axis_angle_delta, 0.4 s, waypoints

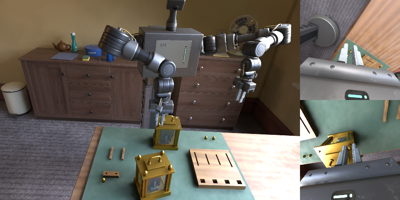R 460 -147 179, 0 0 -100, -18 -98 0, 15. L 380 340 238, 0 0 -100, 99 17 0, 14. Base. Camera 1220 -407 765, -84 22 -50, 22 97 7

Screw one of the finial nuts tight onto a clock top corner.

right position: 0.0 0.0 0.2; rotation: 0.00 0.00 -1.00 54.7; gripper: 0.0
left position: 0.0 0.0 0.0; rotation: -0.53 0.83 0.19 0.3
base: 0.0 0.0 0.0
